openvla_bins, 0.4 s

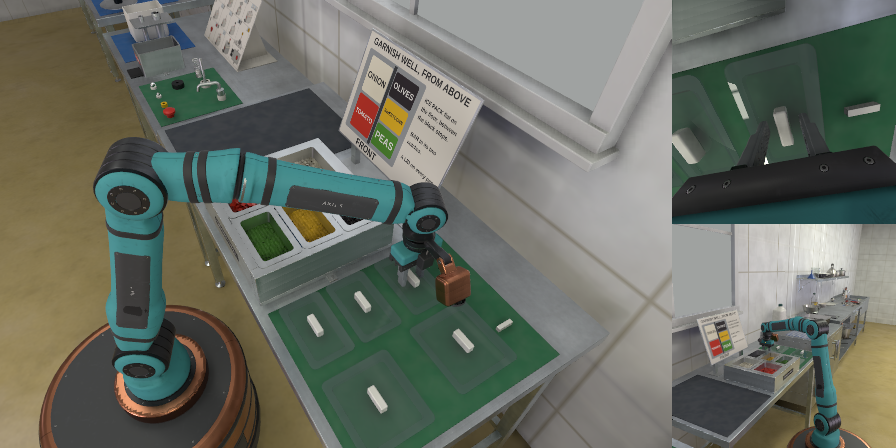R 179 124 1084, 0 70 72, 86 -36 35, 42. Base. Camera 887, 0 -70 -72

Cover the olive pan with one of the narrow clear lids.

128 128 128 128 128 128 1 128 128 128
